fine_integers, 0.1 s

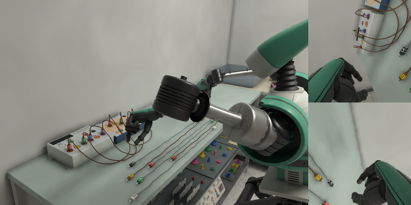R 522 -400 964, 2 -69 -72, 100 3 0, 12, tips 15 28 124, 15 65 125, 6 44 75, -10 40 67, -22 39 59. L 505 274 967, -1 69 -72, -100 -3 -1, 11, tips 15 -28 124, 15 -65 125, 6 -44 74, -10 -41 66, -22 -40 59. Base. Camera -40 919 1419, 54 -77 -34, -82 -58 2
52242,-40027,96448,17431,17963,-7069,1166,1514,2788,12440,1547,6547,12529,583,4362,7455,-1001,4044,6666,-2157,3941,5936,50460,27443,96678,-18050,17404,7163,1103,1519,-2844,12425,1520,-6513,12505,630,-4380,7437,-1014,-4051,6610,-2157,-3951,5925,0,0,0

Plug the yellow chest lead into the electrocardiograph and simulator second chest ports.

52485,-40109,91992,17012,17506,-7524,1174,1514,2798,12440,1502,6615,12561,570,4362,7466,-1004,4053,6712,-2133,3931,5921,50697,27393,92080,-17649,16938,7665,1089,1508,-2859,12423,1509,-6554,12491,623,-4342,7402,-1017,-4055,6587,-2131,-3938,5848,12,13,-2
